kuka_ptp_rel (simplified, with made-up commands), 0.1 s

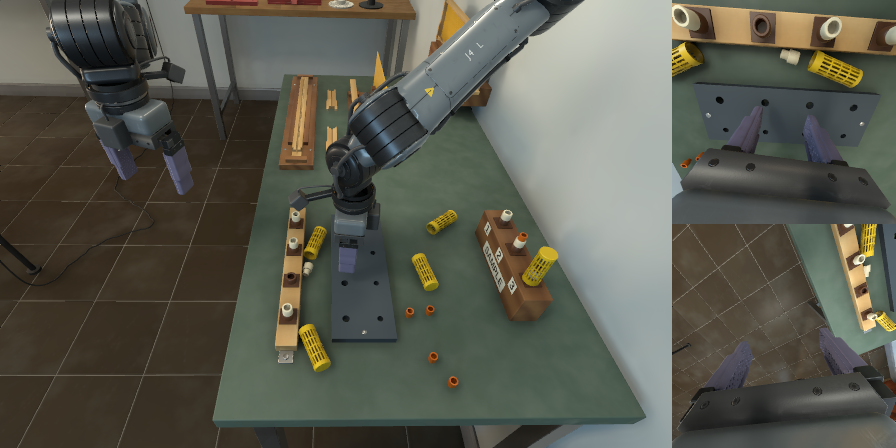R joints 11 -6 -41 99 8 -112 34, 391 36 221, 0 0 -100, 0 100 0, 94. L joints 19 59 -57 102 -61 -36 -145, 311 337 68, 0 0 -100, -98 -21 0, 58. Torso joints 655. Base. Camera 732 436 576, -67 -20 -71, -31 95 3

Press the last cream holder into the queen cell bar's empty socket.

L: PTP_REL {A1 1.01, A2 -2.83, A3 -0.99, A4 -1.45, A5 -0.33, A6 -1.30, A7 -1.17}
L: GRIP(29.4)
